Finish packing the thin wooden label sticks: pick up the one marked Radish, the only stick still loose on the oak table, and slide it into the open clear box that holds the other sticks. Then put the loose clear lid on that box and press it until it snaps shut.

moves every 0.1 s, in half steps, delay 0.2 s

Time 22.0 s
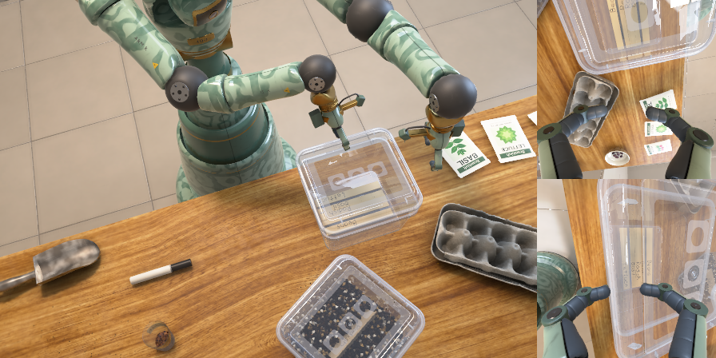C562 R519719384529591471527463411025t500481585i500516585e445691402 L556703366500600500497500600032t500522584i500479585e531673423

R496518499498502499500
R496524499
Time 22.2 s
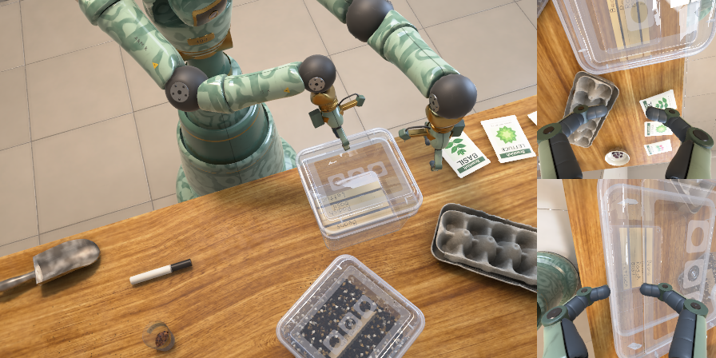C562 R519719384529591471527463411025t500481585i500516585e445691402 L556703366500600500497500600032t500522584i500479585e531673423

R498524499498500499500
R497516500
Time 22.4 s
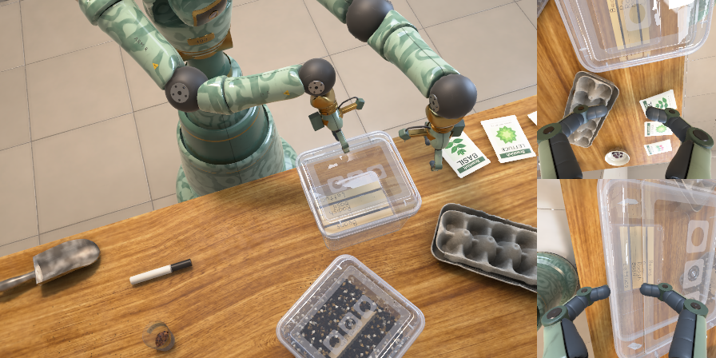C562 R519722384529591471527463411025t500481585i500516585e444692402 L556703366500600500497500600032t500522584i500479585e531673423

R497506500498500499500
hold
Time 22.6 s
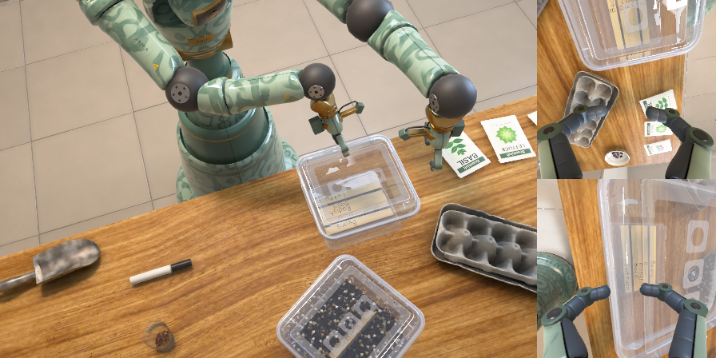C562 R519724384529591470527463411025t500481585i500516585e444693403 L556703366500600500497500600032t500522584i500479585e531673423

hold
R497498503
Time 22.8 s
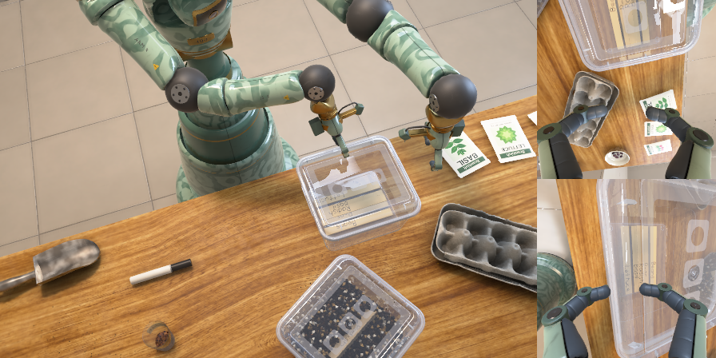C562 R519725383529591470527462411024t500481585i500516585e444694403 L556703366500600500497500600032t500522584i500479585e531673423

hold
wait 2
Rt500506497i500490495
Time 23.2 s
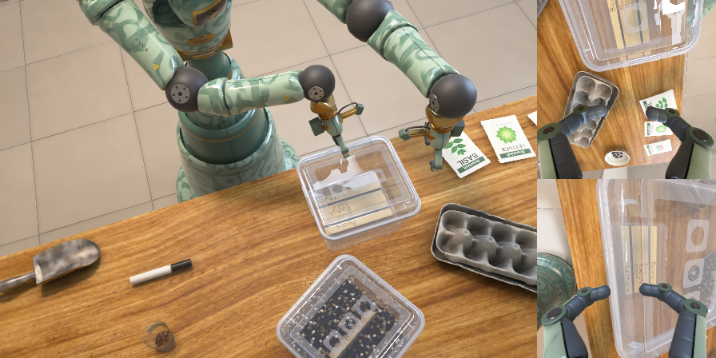C562 R519725384529591470526462411024t500481585i500516585e444694403 L556703366500600500497500600032t500522584i500479585e531673423

R496492502t500500499i500499500e501490493
R493472499t500498500i500502500
R484452497t500495501i500505500
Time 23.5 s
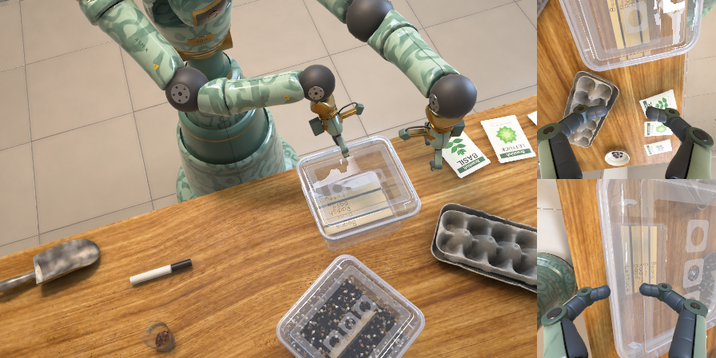C562 R519725384529591470526462411024t500481585i500516585e444694403 L556703366500600500497500600032t500522584i500479585e531673423

R460448495t500496501i500507500
R434454492t500498500 L493500502
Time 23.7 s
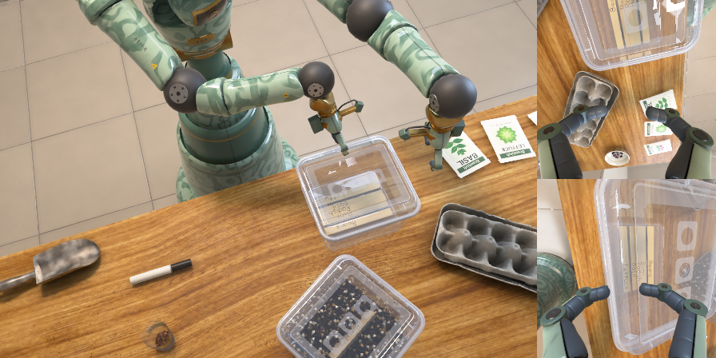C562 R519722383529591470526462411026t500480584i500516585e444692402 L556703366500600500497500600032t500522584i500479585e531673423

R414466488i500503499 L480504502
R402474486 L465512502
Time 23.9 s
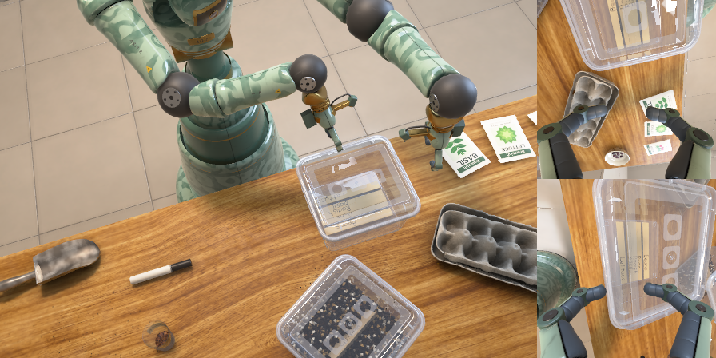C562 R514716382529591470526462411033t500477585i500521586e441692399 L556703366500600500497500600032t500522584i500479585e531673423

R397478486 L446520502
R397478486 L432526500
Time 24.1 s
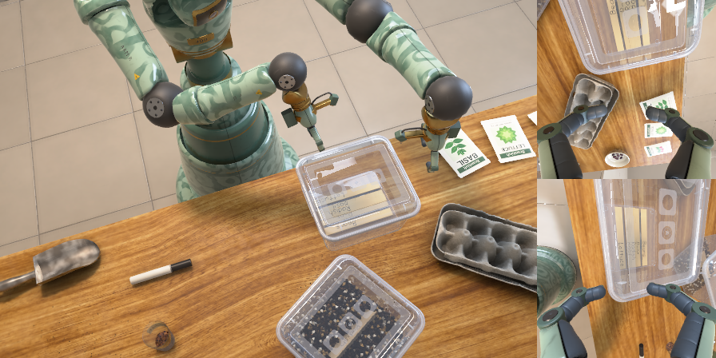C562 R504713381530591470526462411035t500477585i500522585e434694395 L554704366500600500497500600032t500522584i500479585e531674423

R398478485e416506476 L425528500
R402480486e416500479 L425530500
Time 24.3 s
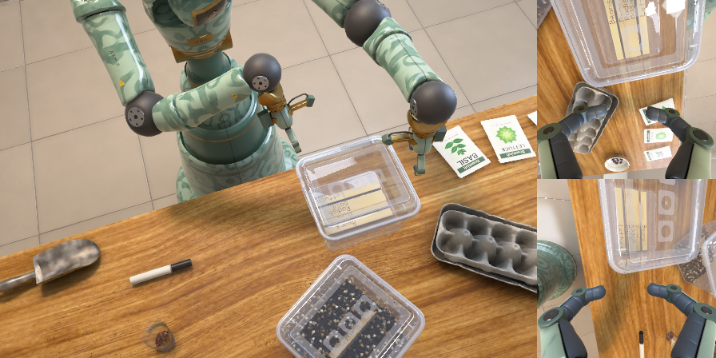C562 R493711379530591470526462411035t500477585i500523585e425697392 L547707366500600500497500600032t500522584i500479585e531678425

R420482490e428492484 L426530498e487526503
R443486494e443484484 L430528499e492514501
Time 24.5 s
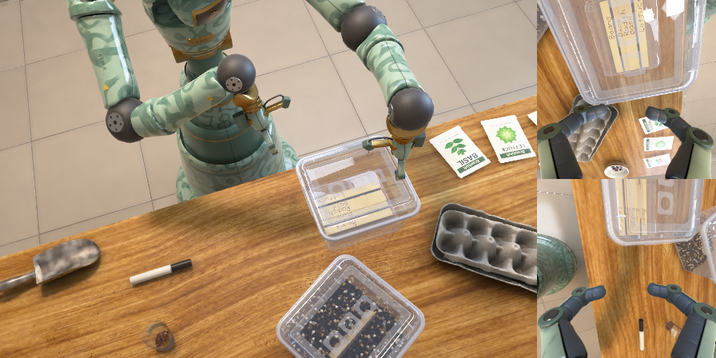C562 R482709377530591470526462411035t500477585i500523585e415698390 L539710365500600500497500600032t500522584i500479585e529683426

R469492497e466486490 L442524501e491512498
L457516501
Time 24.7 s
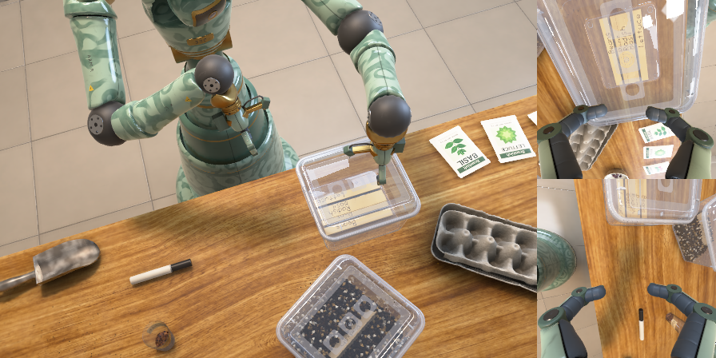C562 R474707376529591470526462411035t500477585i500523585e407697388 L532713365500600500497500600032t500522584i500479585e528686426

L476508501
hold
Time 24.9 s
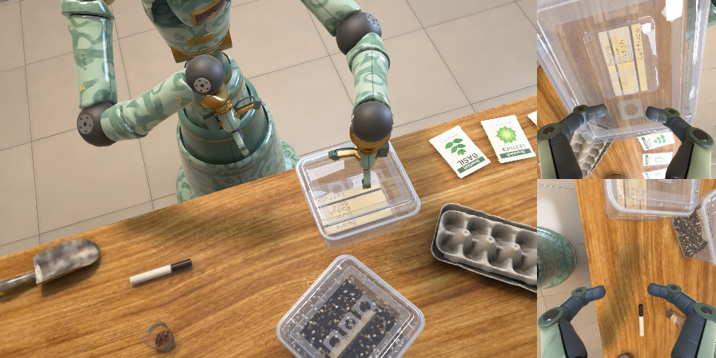C562 R472706376530591470526462411035t500477585i500523585e403696387 L526716365500600500497500600032t500522584i500479585e528687427

hold
hold
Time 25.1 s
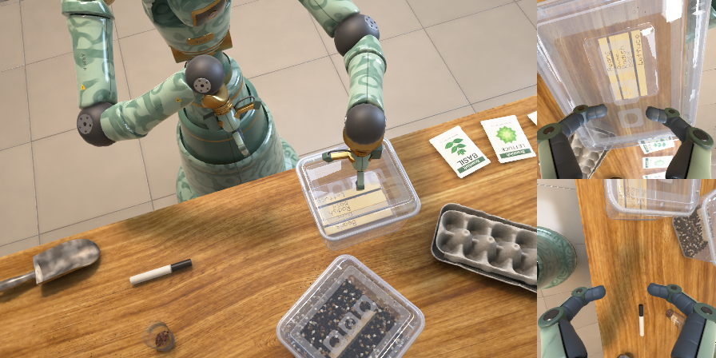C562 R472706376529591470526462411035t500477585i500523585e403696387 L524717365500600500497500600032t500522584i500479585e527689426

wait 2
L502498501
R499500502
hold
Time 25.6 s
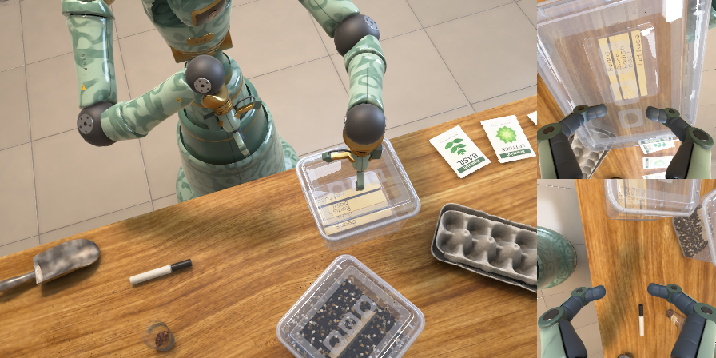C562 R472706376529591470526462411035t500477585i500523585e403696387 L524717365500600500497500600032t500522584i500479585e527689426

L499498502
hold
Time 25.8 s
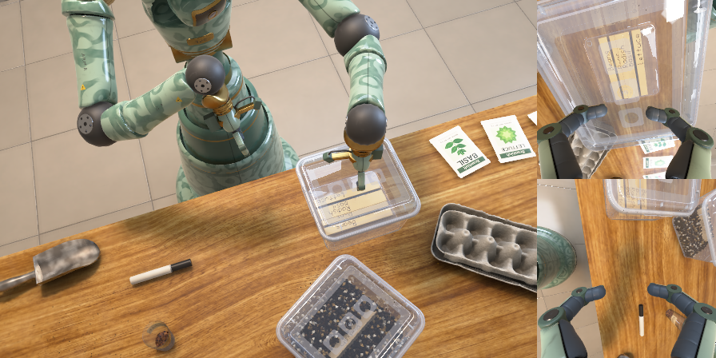C562 R472707376529591470526462411035t500477585i500523585e403696387 L525717365500600500497500600032t500522584i500479585e527688426

Lt500495500i500505500
L496510502
L496524502i500505500
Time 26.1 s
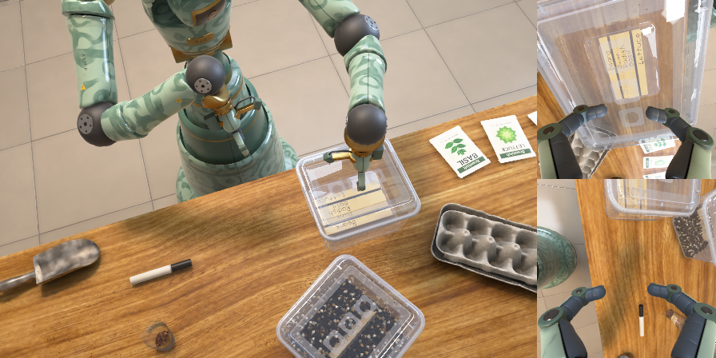C562 R472707376529591470526462411035t500477585i500523585e403696387 L525717364500600500497500600032t500521584i500479585e527688426

L497526503t500498500i500505500
L497522503i500505500
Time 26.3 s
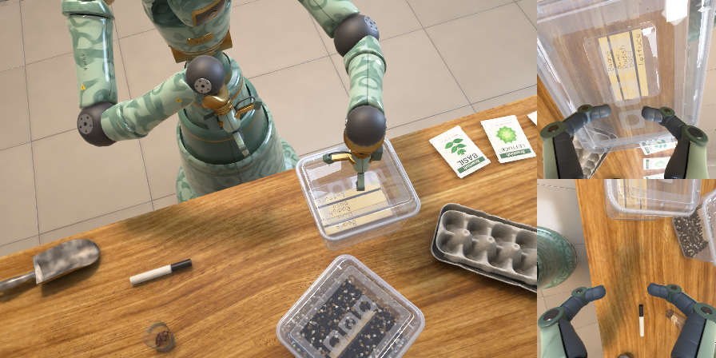C562 R472707376529591470526462411035t500477585i500523585e403696387 L525718364500600500497500600024t500518584i500483585e526689426

L496518502t500498500i500505500
L497514500t500497500i500505500
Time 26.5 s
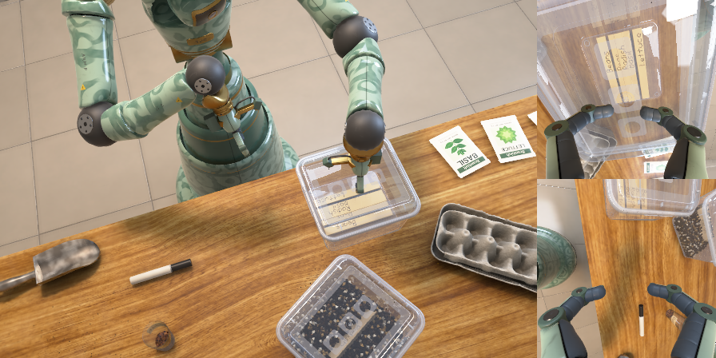C562 R472707376529591470526462411035t500477585i500523585e403696387 L525721364500600500497500600021t500516584i500485585e526690427

L499510502t500496500i500505500
L497510503t500496500i500505500
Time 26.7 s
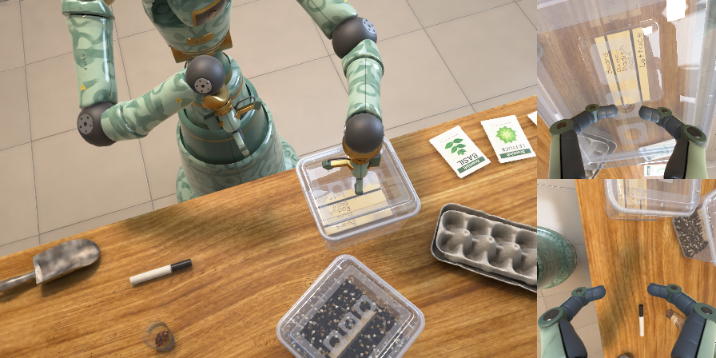C562 R472707376529591470526462411035t500477585i500523585e403696387 L524723364500600500497500600017t500515584i500488585e526691427

L497510503t500496500i500505500
L497514503i500505500
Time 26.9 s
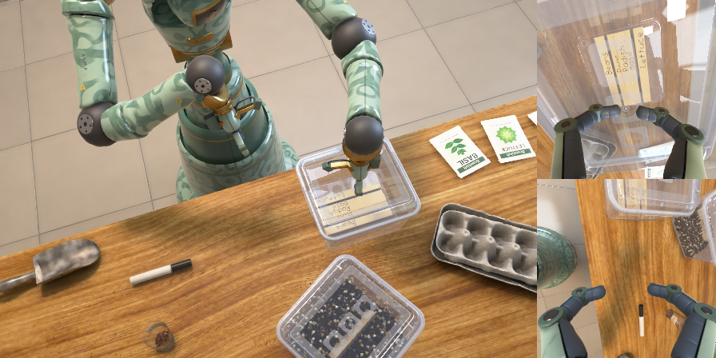C562 R472707376529591470526462411035t500477585i500523585e403696387 L524725364500600500497500600011t500513584i500491585e525691427

L499518502t500497500
L500522503t500497501i500504501
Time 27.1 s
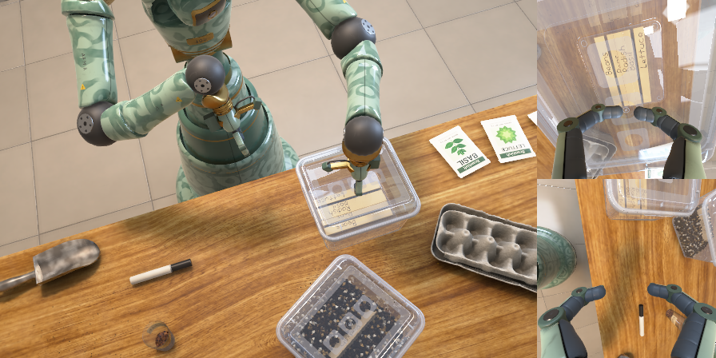C562 R472707376529591470526462411035t500477585i500523585e403696387 L524725364500600500497500600008t500511584i500492584e525691427

L499524504t500497502
L499524504
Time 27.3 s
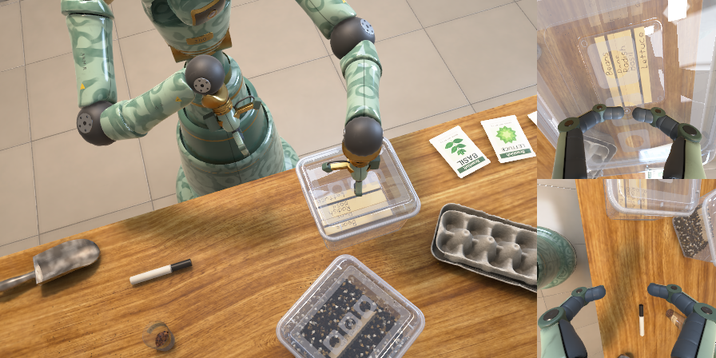C562 R472707376529591470526462411035t500477585i500523585e403696387 L524725364500600499497501600006t500510582i500493583e525691427

Li500501502
Li500498503
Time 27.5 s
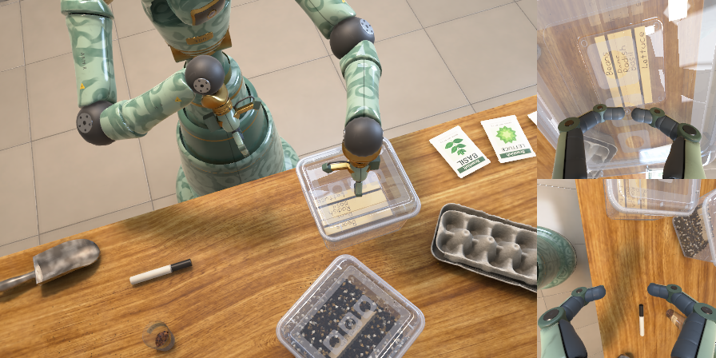C562 R472707376529591470526462411035t500477585i500523585e403696387 L524726364500600499497501600005t500509582i500494582e525692427

Lt500496500i500507498
Lt500491496i500515491
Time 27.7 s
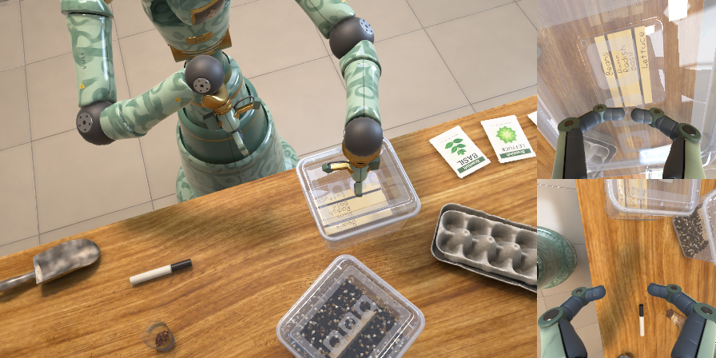C562 R472707376529591470526462411035t500477585i500523585e403696387 L524726364500600499497501600005t500509581i500493582e525691427

L499518504t500489494i500518487
L498510509t500498500i500509496
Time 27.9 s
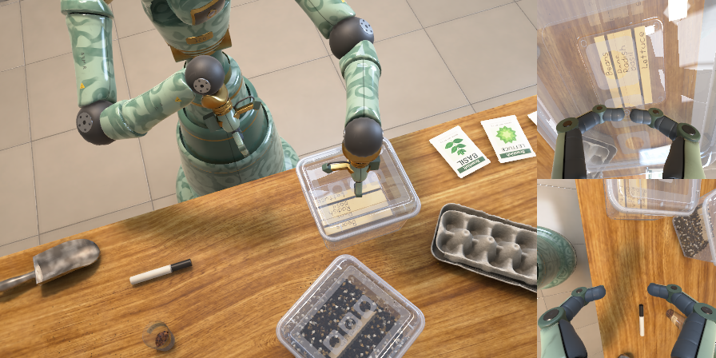C562 R472707376529591470526462411035t500477585i500523585e403696387 L524726364500600499497501600002t500507580i500494580e525692427

L498498512t500511504i500491504
L498478512t500522505i500478506
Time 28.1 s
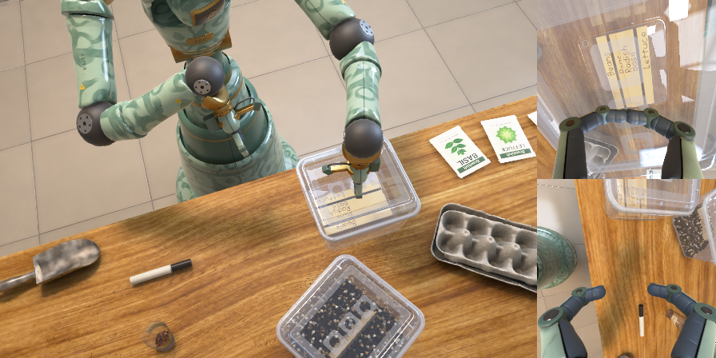C562 R472707375529591470526462411035t500477585i500523585e403696387 L524726363500600499497501600000t500504579i500496579e525692427

L494456513t500523504i500475505
L489436525497500497500t500514502i500483502e525480513
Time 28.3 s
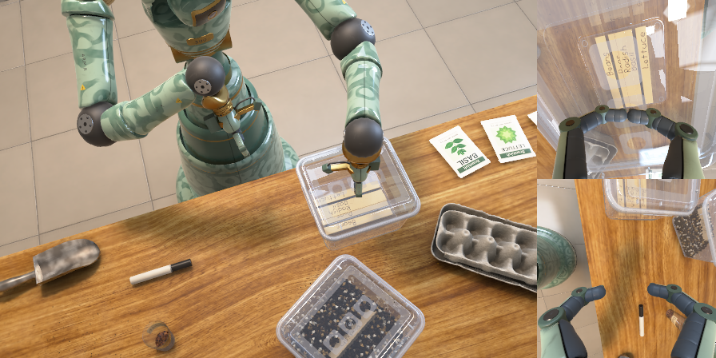C562 R472707375529591470526462411035t500477585i500523585e403696387 L525726364500600500497500600005t500509582i500493581e525692427

L484428541491500495500t500506501e544472529
L477430559481500492500e557470553
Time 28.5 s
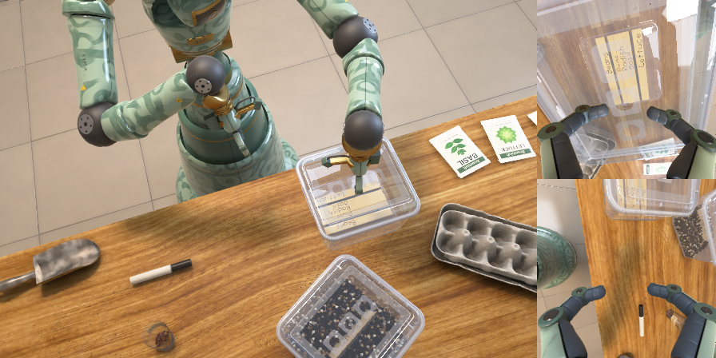C562 R472707376529591470526462411035t500477585i500523585e403696387 L524720366500600500497500600038t500525585i500477585e526691427

L471438569472500490500e558466564
L473452563474500491500e546468560
